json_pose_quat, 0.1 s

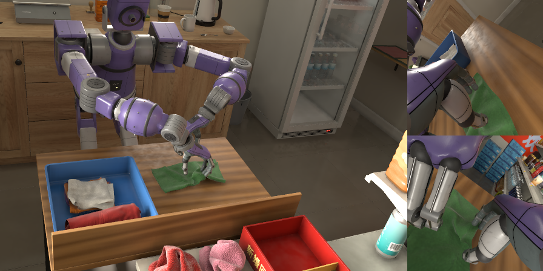R 573 164 49, 0 2 -100, 1 100 2, 50, tips 15 14 125, 21 79 126, 4 79 125, -13 80 122. L 477 167 75, 21 0 -98, 1 100 0, 50, tips 15 -14 125, 21 -79 125, 4 -79 125, -13 -79 122. Base. Camera 1634 -404 927, -75 41 -52, 39 91 16
{"right": {"position": [0.573, 0.164, 0.049], "rotation": [0.000, 0.005, 1.000, 0.008], "gripper": 0.050, "thumb": [0.015, 0.014, 0.125], "index": [0.021, 0.079, 0.126], "middle": [0.004, 0.079, 0.125], "ring": [-0.013, 0.080, 0.122]}, "left": {"position": [0.477, 0.167, 0.075], "rotation": [0.107, 0.004, 0.994, -0.002], "gripper": 0.050, "thumb": [0.015, -0.014, 0.125], "index": [0.021, -0.079, 0.125], "middle": [0.004, -0.079, 0.125], "ring": [-0.013, -0.079, 0.122]}, "base": [0.000, 0.000, 0.000]}

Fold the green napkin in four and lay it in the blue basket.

{"right": {"position": [0.572, 0.164, 0.045], "rotation": [0.001, 0.005, 1.000, 0.008], "gripper": 0.051, "thumb": [0.014, 0.014, 0.124], "index": [0.021, 0.079, 0.125]}, "left": {"thumb": [0.015, -0.014, 0.124]}}
